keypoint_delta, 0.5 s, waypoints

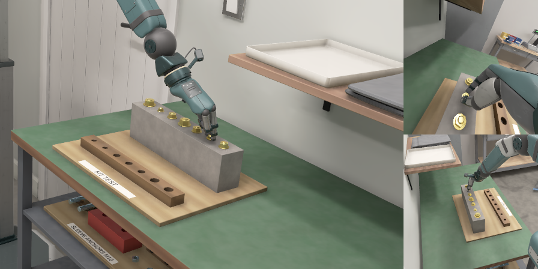R 79 533 1343, 34 93 18, 48 -1 -88, 4, tips 17 32 125, 16 58 126, 7 45 63. Base. Camera 657, 4 37 93, 99 -11 0

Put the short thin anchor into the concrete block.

R499492500498500505503500497t499499500i500503500m500499505 B500500500
